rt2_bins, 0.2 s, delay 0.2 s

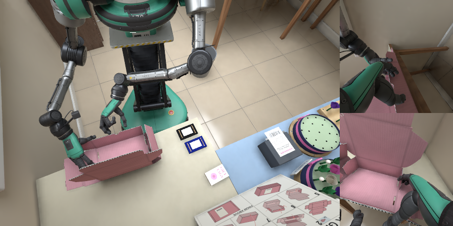R 470 -271 806, 1 45 -89, 100 5 4, 96, tips 15 -22 118, 23 113 120, 3 117 119, -12 115 117, -28 111 98. L 375 -173 810, 72 20 -67, -27 96 0, 60, tips 15 -10 125, 24 -85 126, 6 -85 125, -10 -40 66, -21 -39 60. Base. Camera 715 7 1605, -43 8 -90, 17 99 1

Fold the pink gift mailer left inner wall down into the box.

0 130 128 130 128 129 128 0 128 133 131 128 126 129 128 124 130 128 130 127 128 130 126 122 157 140 127 134 120 96 128 128 128 128 128 128 128 128 128 128 128 128 128 128 128 128 128 128
